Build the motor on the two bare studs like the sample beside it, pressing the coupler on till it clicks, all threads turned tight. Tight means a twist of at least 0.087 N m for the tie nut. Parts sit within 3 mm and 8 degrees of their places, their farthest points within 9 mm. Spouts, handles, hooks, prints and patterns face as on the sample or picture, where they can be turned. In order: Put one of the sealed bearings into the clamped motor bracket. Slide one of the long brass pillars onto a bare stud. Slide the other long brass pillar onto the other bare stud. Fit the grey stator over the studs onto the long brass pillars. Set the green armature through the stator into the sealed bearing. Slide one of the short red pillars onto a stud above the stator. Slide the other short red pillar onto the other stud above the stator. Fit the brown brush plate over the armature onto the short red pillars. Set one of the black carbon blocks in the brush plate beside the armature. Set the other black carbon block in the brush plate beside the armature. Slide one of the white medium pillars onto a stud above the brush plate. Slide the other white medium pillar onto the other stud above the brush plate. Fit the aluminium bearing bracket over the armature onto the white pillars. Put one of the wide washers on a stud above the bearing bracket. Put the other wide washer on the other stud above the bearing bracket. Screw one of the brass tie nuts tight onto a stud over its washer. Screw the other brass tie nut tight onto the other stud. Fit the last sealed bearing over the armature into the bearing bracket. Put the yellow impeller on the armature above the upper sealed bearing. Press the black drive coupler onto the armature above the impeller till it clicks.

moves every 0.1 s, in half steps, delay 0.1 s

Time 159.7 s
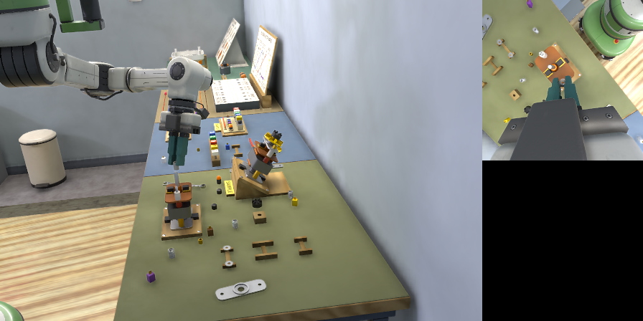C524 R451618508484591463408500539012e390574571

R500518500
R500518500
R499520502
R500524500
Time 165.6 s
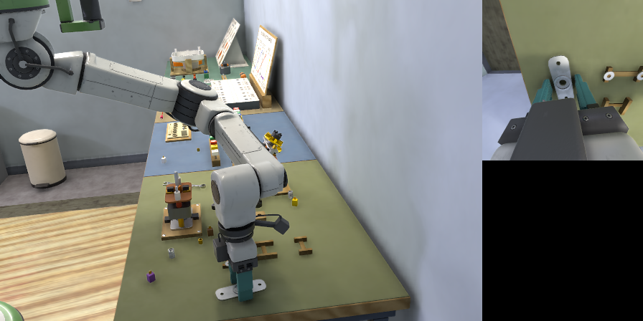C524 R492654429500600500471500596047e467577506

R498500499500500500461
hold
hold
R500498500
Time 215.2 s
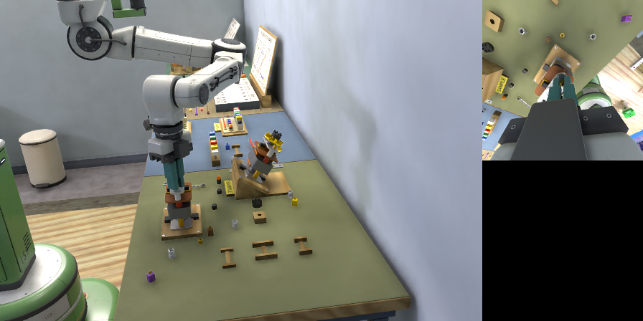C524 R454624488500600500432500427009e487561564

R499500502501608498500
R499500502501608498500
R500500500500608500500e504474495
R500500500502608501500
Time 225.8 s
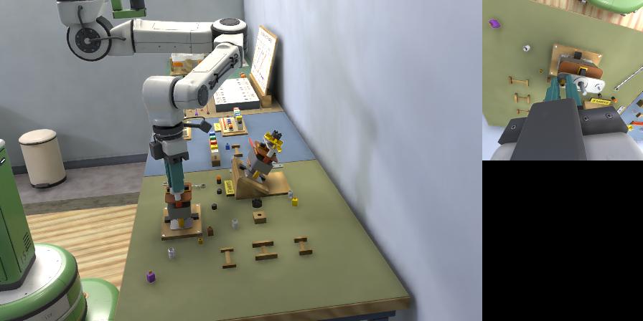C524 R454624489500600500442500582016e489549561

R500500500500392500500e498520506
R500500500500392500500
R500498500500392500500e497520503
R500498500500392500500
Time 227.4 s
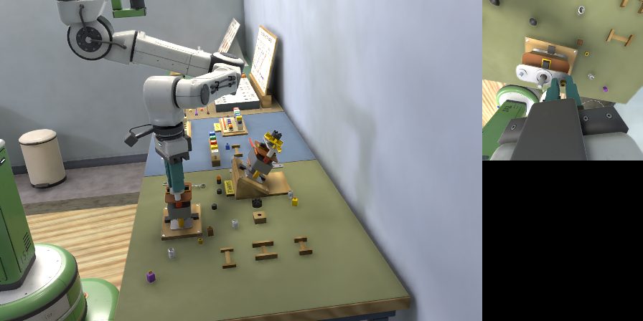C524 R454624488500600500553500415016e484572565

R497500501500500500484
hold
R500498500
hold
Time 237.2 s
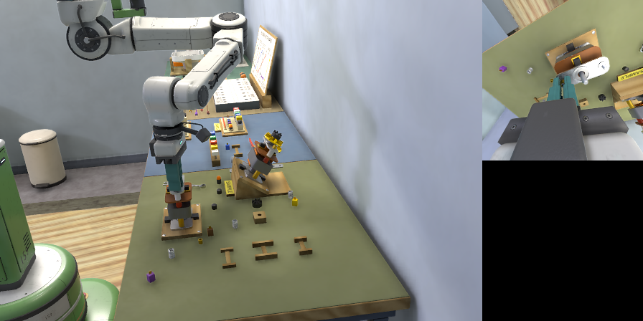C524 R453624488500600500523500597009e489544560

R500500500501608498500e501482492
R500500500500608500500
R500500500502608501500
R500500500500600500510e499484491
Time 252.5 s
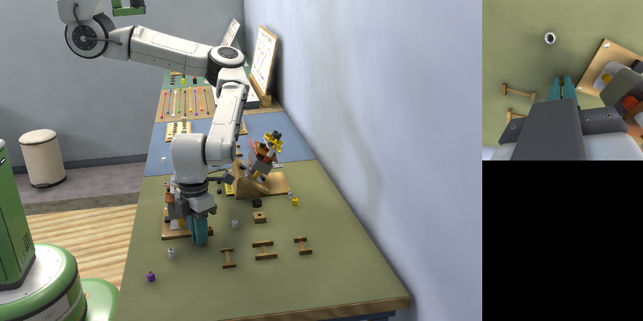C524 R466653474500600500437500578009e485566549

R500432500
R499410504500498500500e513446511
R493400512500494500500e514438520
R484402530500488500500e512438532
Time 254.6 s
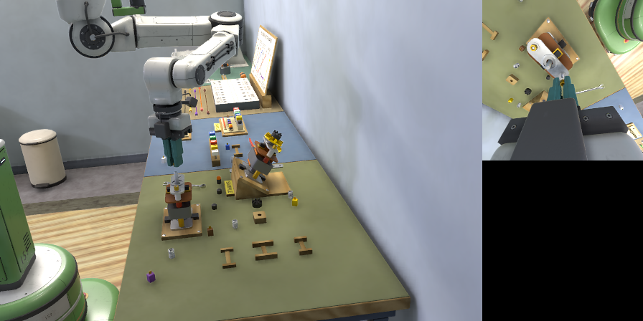C524 R451618508500600500408500540009e486546582

R500520500
R500518500
R500514500
R500508500
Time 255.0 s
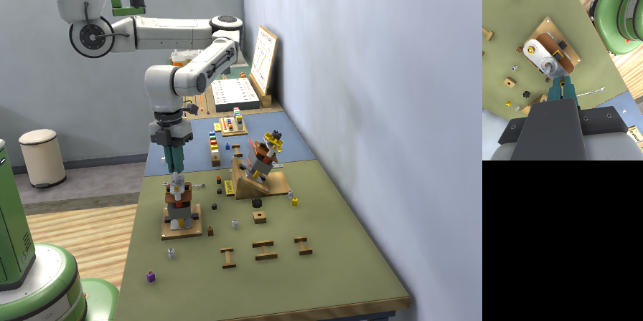C524 R451623508500600500408500540009e486549582

R498502499
R498502499
hold
R498502499500506500500e502490494
R498502499500542500500
R498502499502582501500
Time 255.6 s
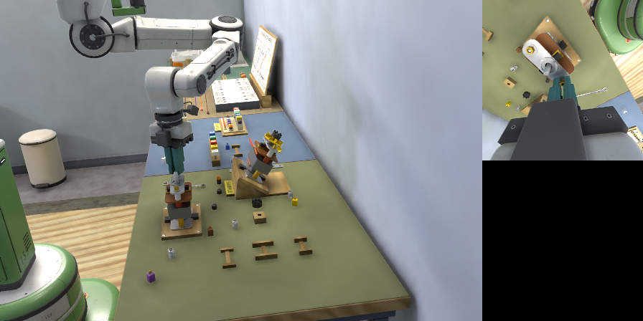C524 R451623508501600500409501541009e486548581

R498502499502602501500
R498502499500606500500
R498502499500608500500e505470491
R498502499502608501500
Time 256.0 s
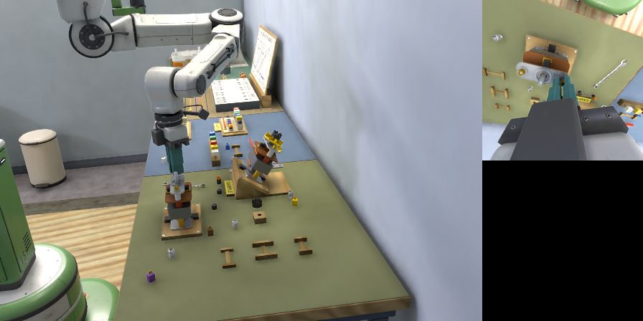C524 R451623508501600500454500589009e487543579

R498502499502606501500e504468484
R498502499500606500500
R498502499499608502500
R498502499502608501500e503476491
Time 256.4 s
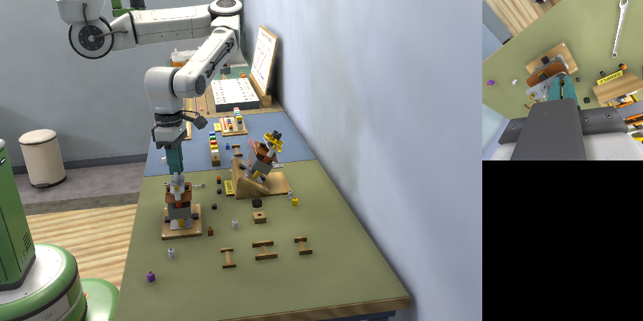C524 R451623508501600500531500595009e487537577

R498502499500606500500
R498502499500606500500
R498502499502606501500e501476485
R498502499502600501510
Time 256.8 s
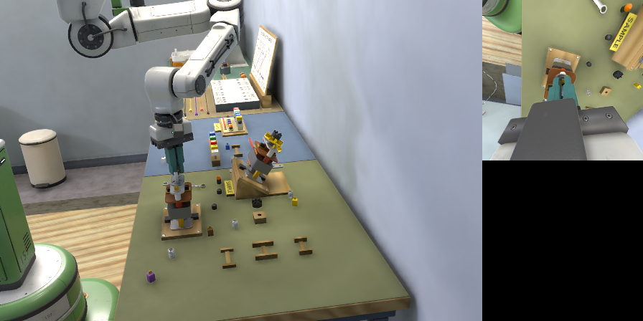C524 R451623508501600500589499545009e488532575

R498502499500564500507
hold
hold
hold
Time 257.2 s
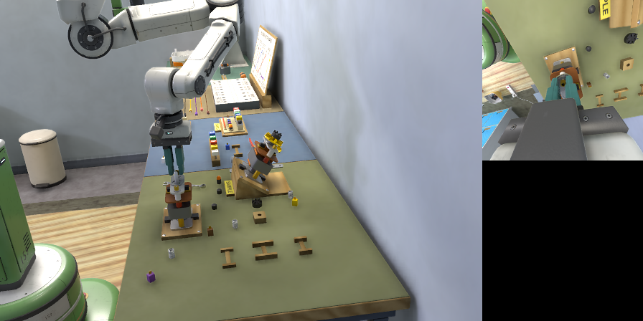C524 R451623508501600500600499499019e488529573

hold
hold
hold
hold
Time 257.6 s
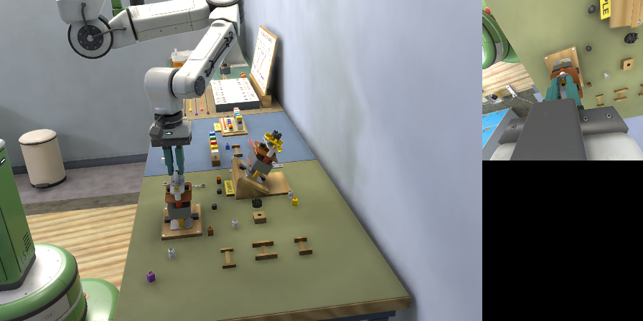C524 R451623508501600500600499500016e488529573

hold
R500500500500456500500e500506500
R500500500500412500500
R500500500500394500500e501518509
R500498500500392500500
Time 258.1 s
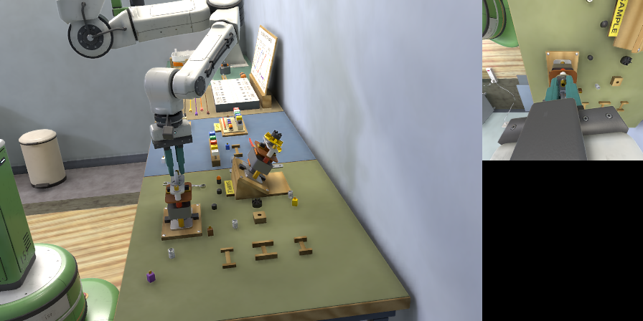C524 R451624508500600500592500540016e488531574

R500498500500392500500
R500500500498392499500e499526515
R498500499498392499500
R500498500500392500500e498524510
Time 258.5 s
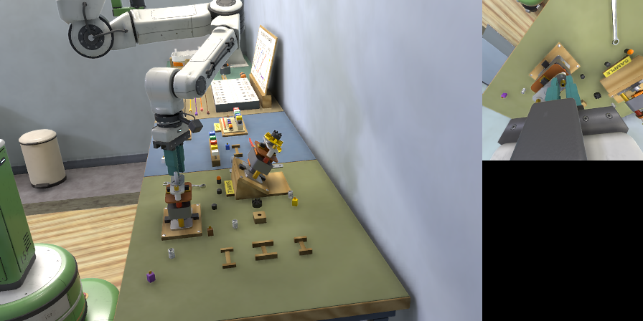C524 R451623508500600500535500594016e487536577

R500500500500392500500
R500500500500390500500e498524510
R498500499500390500500
R500500500500392500500
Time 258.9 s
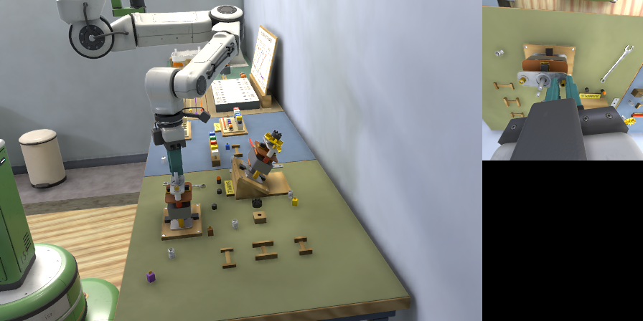C524 R451623508500600500456500590016e487542579

R500500500500392500500
R500498500500392500500e496528511
R500498500500392500500
R500500500500392500500
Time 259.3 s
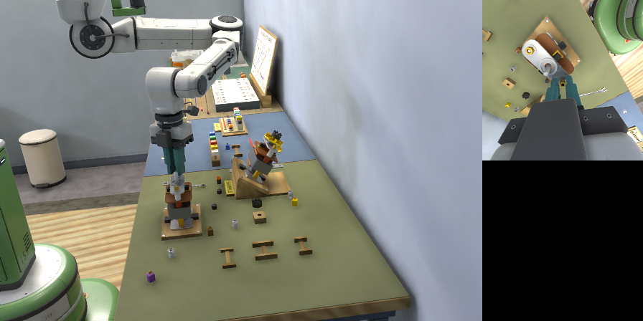C524 R451623508500600500405500531016e486549581

R500500500500392500500e493534508
R500500500501392498500
R499500502501392498500
R500500500498392499500e490536511
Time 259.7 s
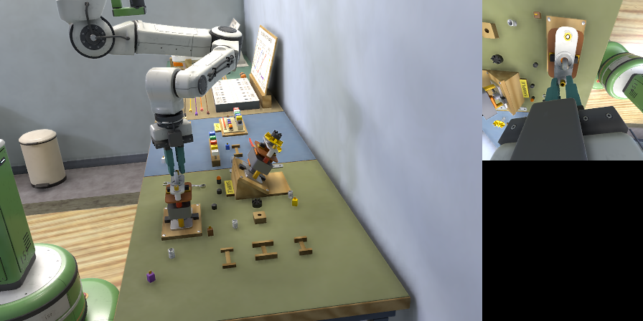C524 R451623508500600500412500453016e485556583

R498500499498392499500
R498500499500392500500
R500498500500392500500e487540506
R500498500500392500500
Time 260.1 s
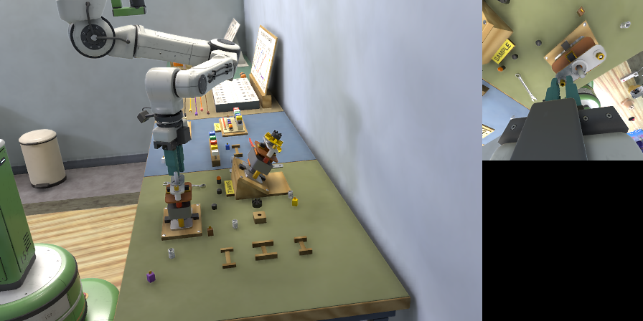C524 R451623508500600500473500404016e482565585

R500500500500392500500e484542503
R500500500500398500500e490526503
R500500500498436499500
hold
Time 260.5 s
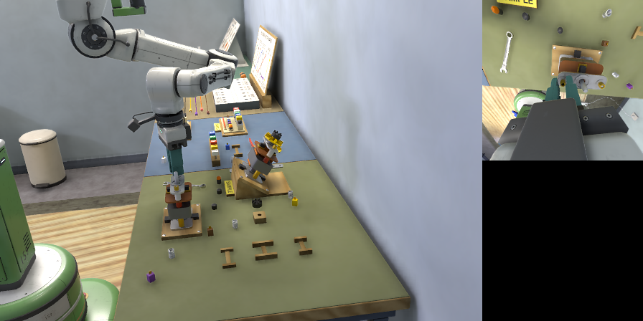C524 R451623508500600500546500411016e479573585

R499500502500496500500
R500498500502500501484
hold
hold
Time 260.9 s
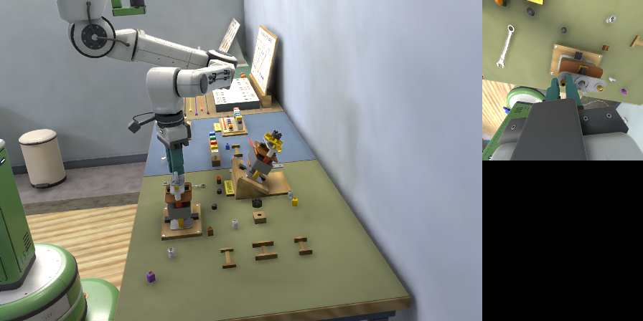C524 R451623508500600500550500413016e479574586

hold
hold
hold
R497500501500508500500e504490501
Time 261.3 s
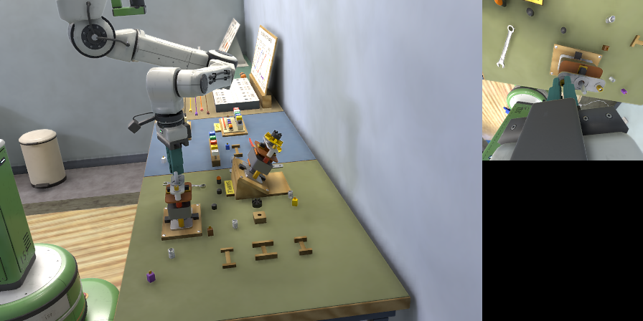C524 R451623508500600500549500413009e479573585

R497500501500544500500e511474500
R497500501500584500500
R497500501500606500500
R497500501500610500500e515454495
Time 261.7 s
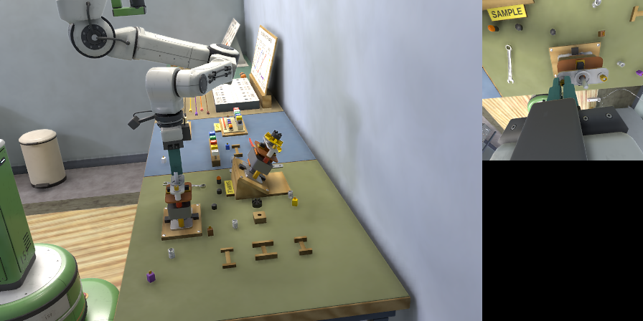C524 R451623508500600500510500401009e481569585

R499500502502610501500
R499500502502610501500
R497500501502608501500e512460490
R497500501503608499500
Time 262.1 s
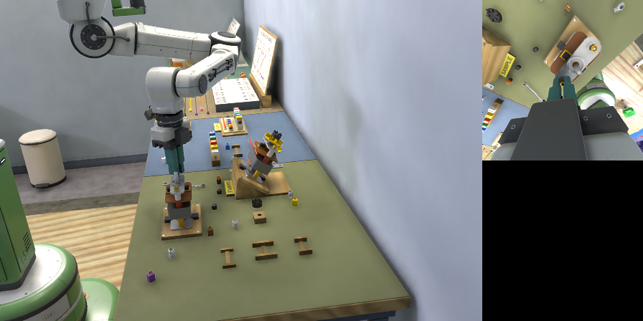C524 R451623508500600500428500431009e484558584

R497500501502610501500
R497500501502610501500e509460486
R497500501500608500500
R497500501500608500500
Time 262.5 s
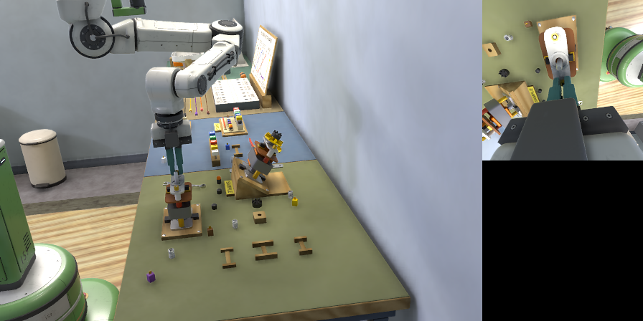C524 R451623508500600500400500494009e485552582

R497500501502608501500e507462486
R497500501502610501500
R497500501500610500500
R497500501500608500500
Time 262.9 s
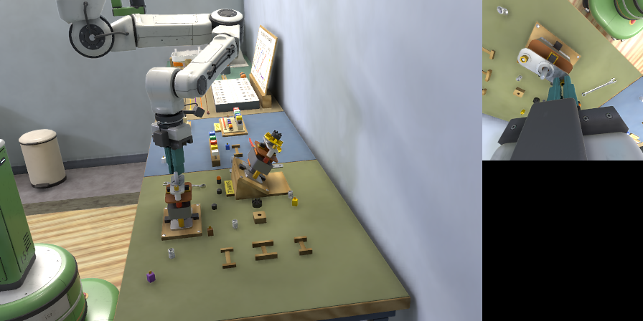C524 R451623508500600500427500568009e487544580

R497500501502608501500e504470484
R497500501502608501500
R497500501500608500500e502468488
R497500501500610500500
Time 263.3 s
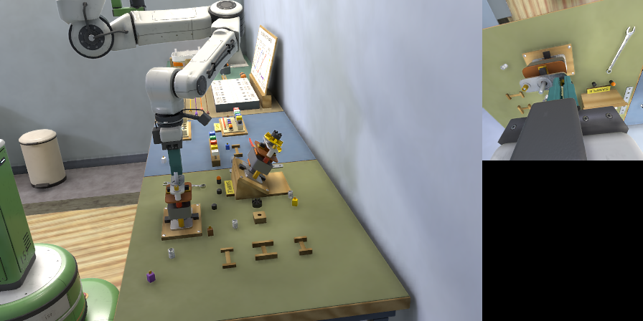C524 R451623508500600500498500600009e487539578

R497500501500610500500
R497500501502608501500e501476485
R497500501502608501500
R497500501500608500500e499472485
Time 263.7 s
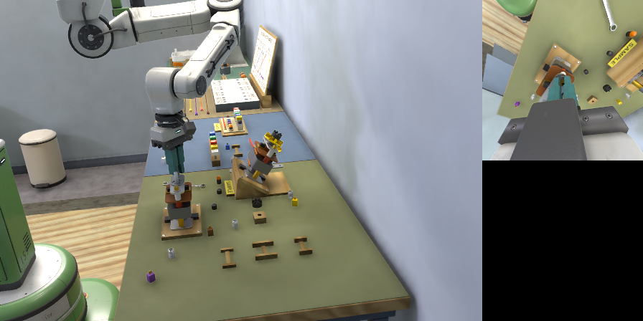C524 R451623508500600500571500570009e488533575

R497500501500608500500
R497500501502602501510
R497500501502564501507
R497500501500524500500
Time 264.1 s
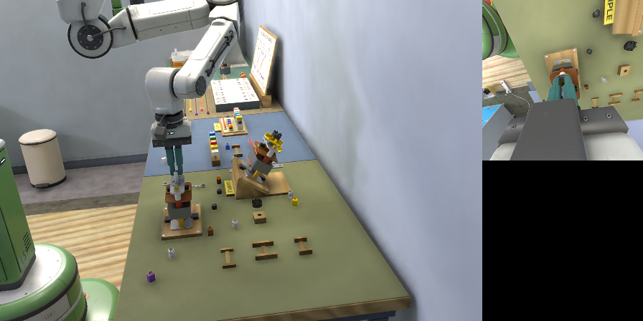C524 R451623508500600500600500504009e487528573

hold
hold
hold
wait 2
R500500500500454500500
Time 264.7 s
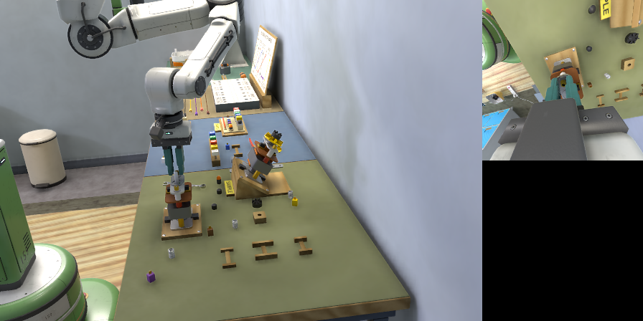C524 R451624508500600500600500499016e487528573

R500500500500410500500e501514509
R500500500500394500500
R500498500500392500500
R500500500500392500500e500522511
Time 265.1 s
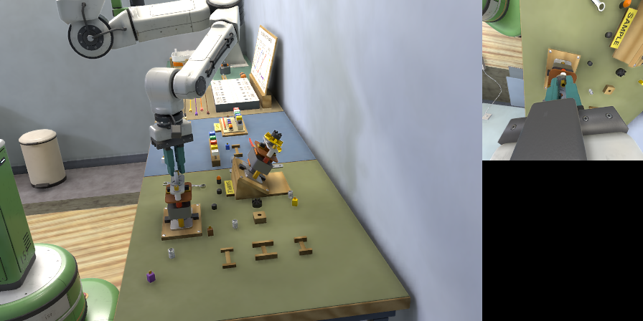C524 R451624508500600500582500557016e488531574

R500500500500392500500
R500500500500392500500
R500500500500392500500e499520508
R500498500501392498500
